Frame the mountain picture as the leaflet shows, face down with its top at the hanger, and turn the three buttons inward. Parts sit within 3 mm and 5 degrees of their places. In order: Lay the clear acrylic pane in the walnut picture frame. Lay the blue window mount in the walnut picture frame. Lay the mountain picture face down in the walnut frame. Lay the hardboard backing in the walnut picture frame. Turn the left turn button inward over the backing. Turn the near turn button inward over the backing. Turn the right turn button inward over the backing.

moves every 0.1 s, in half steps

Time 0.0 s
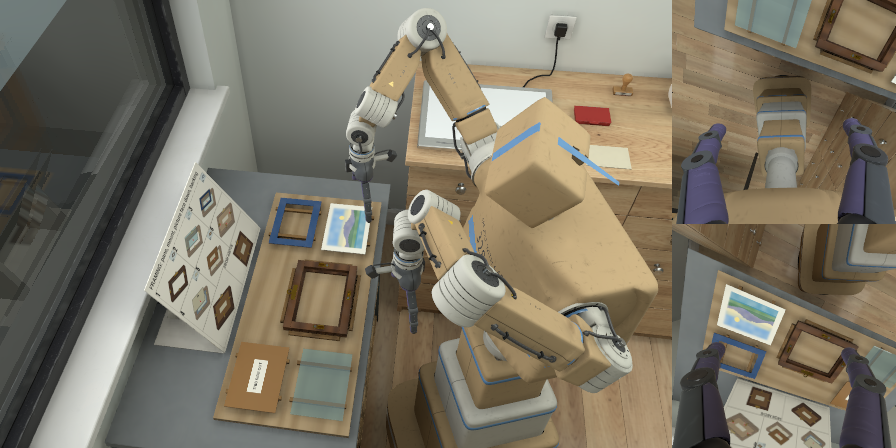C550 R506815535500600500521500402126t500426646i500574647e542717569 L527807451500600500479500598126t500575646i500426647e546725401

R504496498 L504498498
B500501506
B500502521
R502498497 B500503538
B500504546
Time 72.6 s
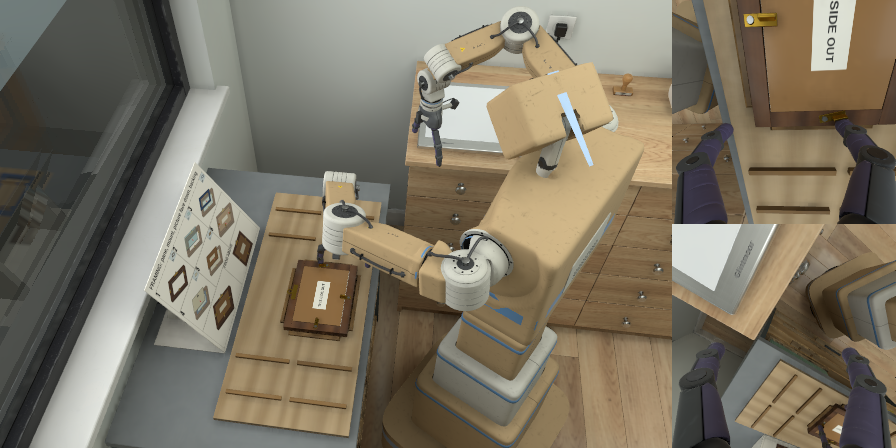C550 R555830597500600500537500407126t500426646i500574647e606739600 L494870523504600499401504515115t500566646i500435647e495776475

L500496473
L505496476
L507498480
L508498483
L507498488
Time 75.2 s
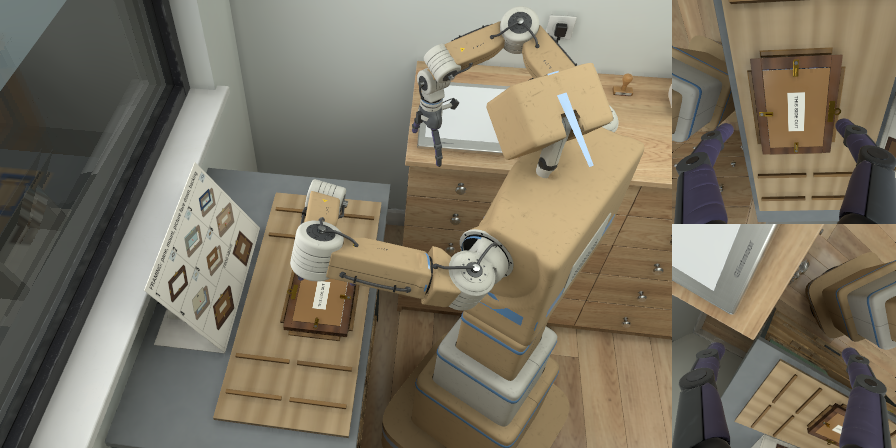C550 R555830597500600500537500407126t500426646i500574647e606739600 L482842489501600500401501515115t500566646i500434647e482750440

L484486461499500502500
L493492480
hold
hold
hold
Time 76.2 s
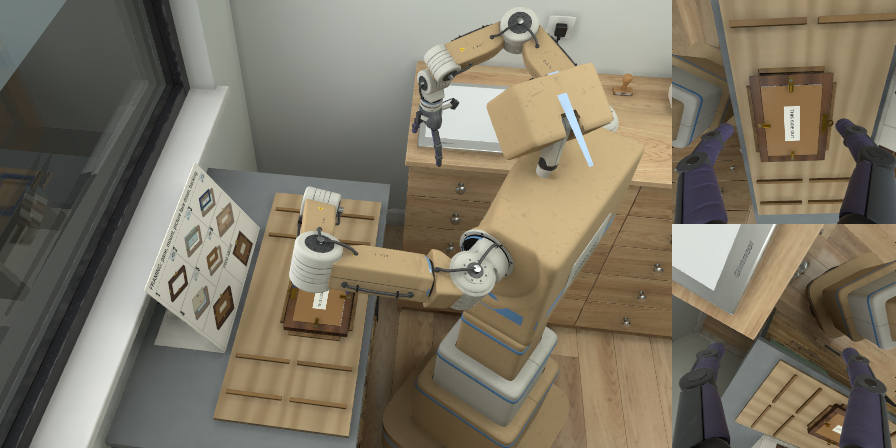C550 R555830597500600500537500407126t500426646i500574647e605739600 L480841484500600499401500515115t500566646i500434647e482749435

hold
hold
hold
hold
hold
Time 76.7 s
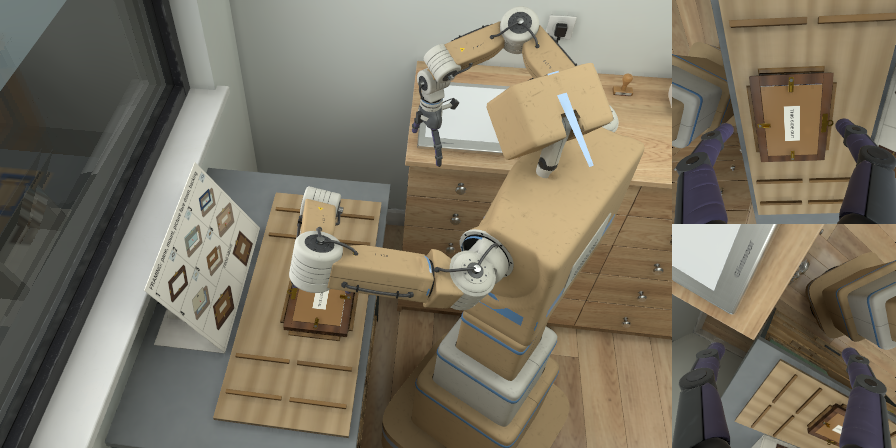C550 R555830597500600500537500407126t500426646i500574647e605739600 L480841484500600499401500515115t500566646i500434647e482749435

done
